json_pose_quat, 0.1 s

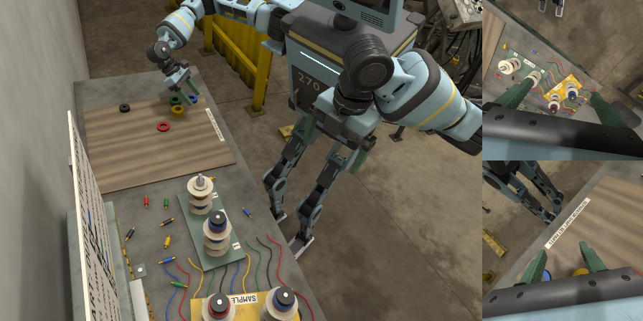R 344 -398 912, -29 57 -77, 89 46 0, 62. L 506 268 1259, 0 0 -100, 0 100 0, 110. Base. Camera 1015 463 1755, -51 -44 -74, -72 69 9
{"right": {"position": [0.344, -0.398, 0.912], "rotation": [0.291, -0.487, -0.804, -0.178], "gripper": 0.062}, "left": {"position": [0.506, 0.268, 1.259], "rotation": [0.001, 0.000, 1.000, -0.001], "gripper": 0.110}, "base": [0.000, 0.000, 0.000]}

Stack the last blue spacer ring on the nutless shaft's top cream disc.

{"right": {"position": [0.318, -0.439, 0.901], "rotation": [0.304, -0.426, -0.838, -0.153]}}
